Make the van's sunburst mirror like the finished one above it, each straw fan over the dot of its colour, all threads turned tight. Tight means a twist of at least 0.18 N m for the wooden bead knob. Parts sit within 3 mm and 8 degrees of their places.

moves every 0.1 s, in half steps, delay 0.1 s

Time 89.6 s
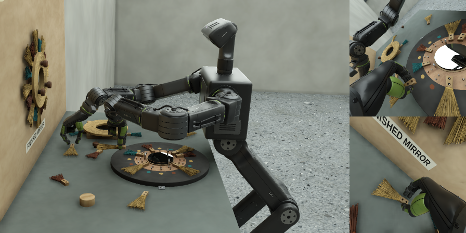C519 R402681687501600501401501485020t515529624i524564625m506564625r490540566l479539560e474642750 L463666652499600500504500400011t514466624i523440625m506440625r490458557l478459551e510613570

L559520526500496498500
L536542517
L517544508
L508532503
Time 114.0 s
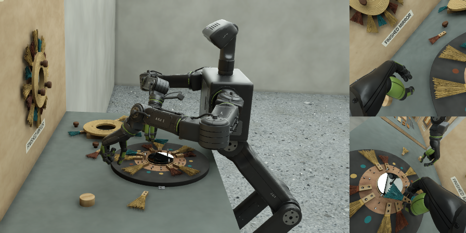C519 R490667673501600500467500405011t514533624i523559625m506559625r490542556l478542551e483629767 L459666611500600500597500475020t515471624i524436625m507435625r490460566l479461559e544614552

B458538499
L502498498 B458538499
B461535498
B468529498
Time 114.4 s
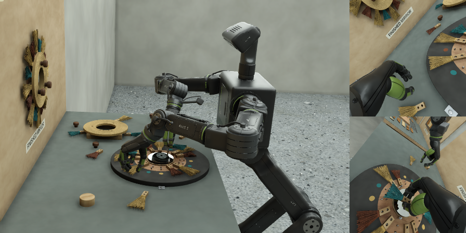C519 R511666657500600500467500406011t514533624i523559625m506559625r490542556l478542551e502629752 L479665595499600501597501475020t515471624i524436625m507435625r490460566l479461559e562614537

B477521499
B489510500
hold
hold
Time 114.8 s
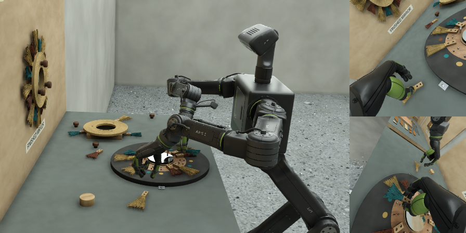C519 R520666650500600500467500406011t514533624i523559625m506559625r490542556l478542551e509629748 L488665588499600501597501474020t515471624i524436625m507435625r490460566l479461559e568614532

hold
hold
hold
hold
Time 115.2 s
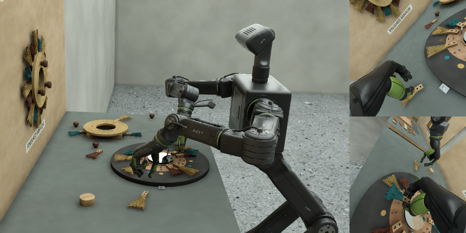C519 R518667651501600500467500406011t514533624i523559625m506559625r490542556l478542551e509629747 L486666589500600500597500474020t515471624i524436625m507435625r490460566l479461559e568614532

Rt501515495i499494498m500491495r500501500
hold
hold
R502496502
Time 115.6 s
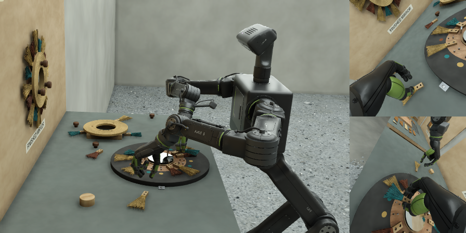C519 R518666651501600500467500406011t514533624i523559625m507559625r490543556l478542551e509629747 L486666589500600500597500474020t515471624i524436625m507435625r490460566l479461559e568614532

R504494501 L504498501
hold
R502502500500498500500 L502500500
R502526500 L502510500
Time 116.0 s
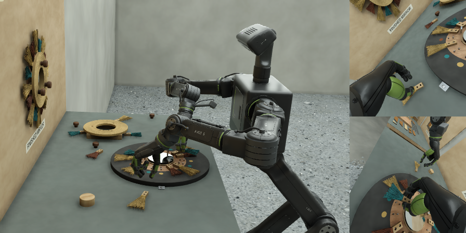C519 R519666651501600500467500406011t514533624i523559625m507559625r490543556l478542551e509629747 L487666589500600500597500474020t515471624i524436625m507435625r490460566l479461559e569614532

R502548502 L502524498
R502546502498500500500 L502542498
R502532502 L502552500500498500500
R502518502 L504546502
